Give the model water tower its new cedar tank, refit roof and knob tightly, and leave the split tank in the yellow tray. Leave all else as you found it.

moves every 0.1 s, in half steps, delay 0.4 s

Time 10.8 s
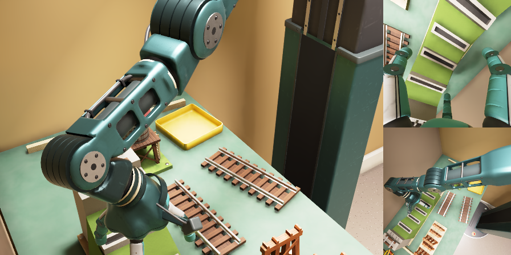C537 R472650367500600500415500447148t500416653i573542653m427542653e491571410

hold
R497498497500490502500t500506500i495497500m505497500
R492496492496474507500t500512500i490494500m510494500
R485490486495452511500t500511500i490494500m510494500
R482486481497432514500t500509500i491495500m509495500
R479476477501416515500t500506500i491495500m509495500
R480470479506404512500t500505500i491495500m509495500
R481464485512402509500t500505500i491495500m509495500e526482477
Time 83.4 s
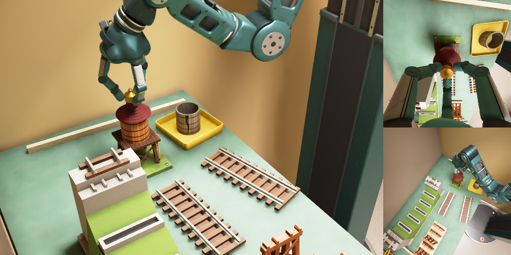C537 R458632459500600500600500507028t500478653i520511653m480511653e529609479

R500498500500536500500t500522488i476486484m528484481
R500498500500544500500t500525486i473484480m532481477
R500498500500548500500t500527483i470483477m535479473
R498498500500548500500t500530481i467481473m538478469
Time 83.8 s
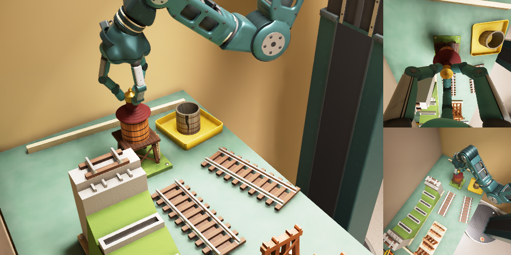C537 R458632459500600500600500504021t500481652i515509650m482510652e529609479

R500498502500548500500m537478469
R500498502500550500500m537478469
R500498502502550500500m537478469
R500498502502550500500
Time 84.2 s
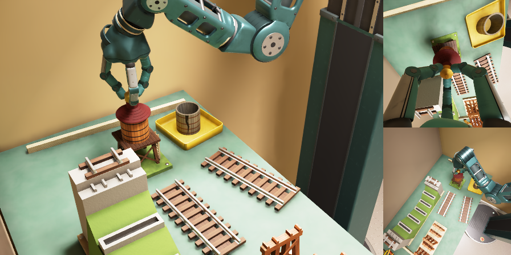C537 R458632459500600500596500473020t500481651i515508650m483510652e528608477

R500498502500550500500
R500498502500552500500
R500498502500550500500
R498498502500534500500
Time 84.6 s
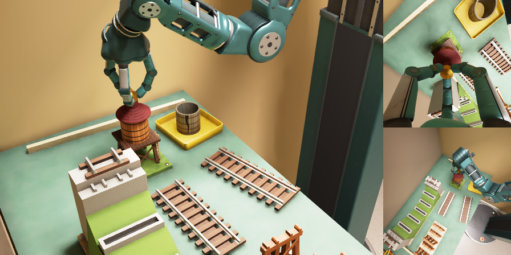C537 R458632459500600500582500443020t500482651i514508650m483510652e526607474

hold
hold
Rt500523487i473485481m529482479
R500496502t500508497i490494495m511493495
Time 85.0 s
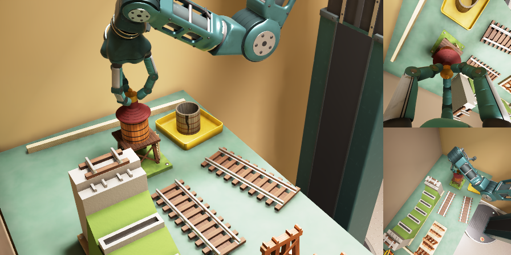C537 R458632459500600500561500421020t500482651i515508650m483510651e522605472

Rt500499500i500500501m500500501
R500496502t500499500i501500500m499500500
R500496502t500498499i501501499m499501499
R498494502500502500500t500498500i501501499m499500499
R498488500500488500500t500494500i505503500m496502499
R500480500500474498500t500488501i512507501m490506499
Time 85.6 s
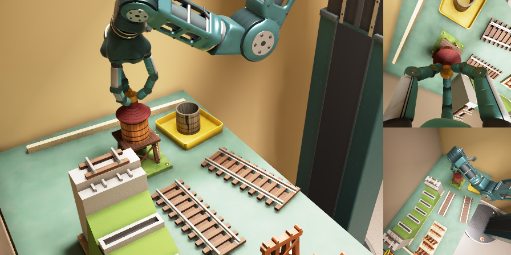C537 R458632459500600500559500419022t500481652i516509651m482510652e521604471

R502476500500468498500t500485501i517510501m487508500
R502474500500466500500i512507501
R502476500500466500500m495503500
R504476501500466500500t500497500m498501500
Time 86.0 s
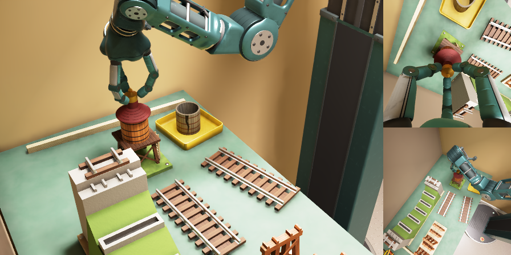C537 R458630459499600500560500420029t500477651i519511651m479512652e521604471

R506474501500466500500
R509472504500466500500
R513470505500468500500
R518470504500468500500
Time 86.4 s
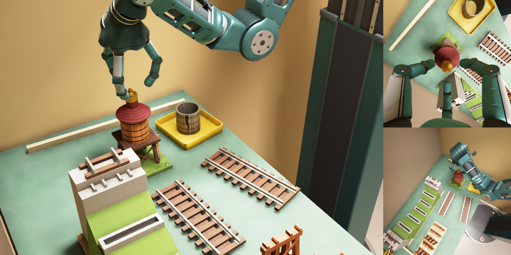C537 R458625460500600500578500437059t500463652i533519652m467519652e521604472

R519468504500466500500
R521468507500466500500
R519472506500472500500
R515478506500478498500
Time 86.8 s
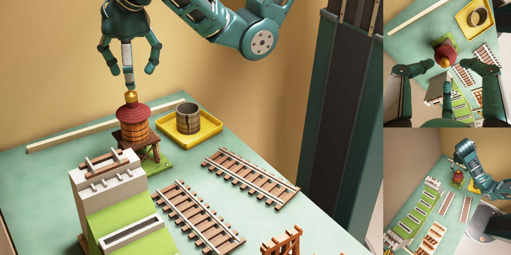C537 R460619460500600500591500459060t500461652i533519652m467519652e522605473

R508486502500486498500
hold
hold
hold
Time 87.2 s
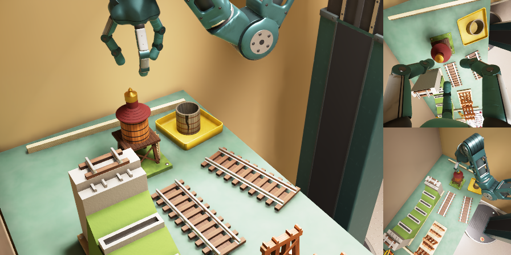C537 R464612461499600500598501482060t500461652i533519652m467519652e522605474

hold
hold
R500500498
R501500496
hold
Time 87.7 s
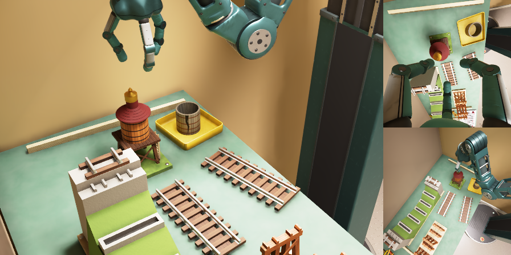C537 R466611462500600501599500488060t500461652i533519652m467519652e521605474

hold
hold
hold
hold
hold
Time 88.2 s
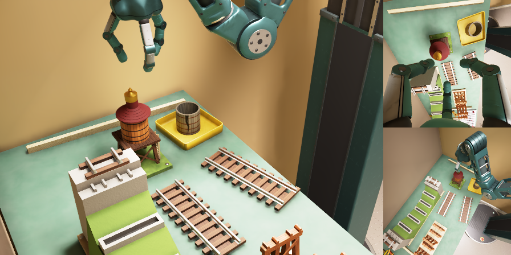C537 R466611461500600501599500488060t500461652i533519652m467519652e521605474

hold
hold
hold
hold
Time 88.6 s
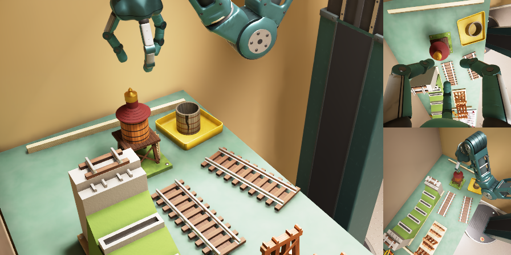C537 R466611461500600501599500488060t500461652i533519652m467519652e521605474

hold
hold
hold
hold
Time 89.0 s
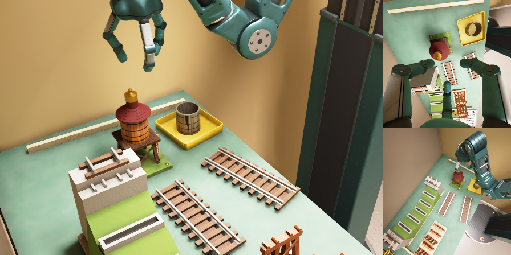C537 R466611461500600501599500488060t500461652i533519652m467519652e521605474

done
